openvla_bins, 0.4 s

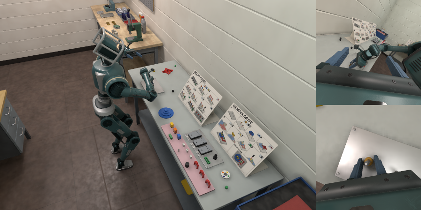R -72 -222 2127, 27 43 86, 82 37 -44, 33. L -207 -463 2025, 71 56 -42, -66 32 -68, 110. Base. Camera 1270, -1 -75 -66

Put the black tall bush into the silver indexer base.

129 106 103 128 128 128 97 134 133 128 132 124 128 166 128 128 128
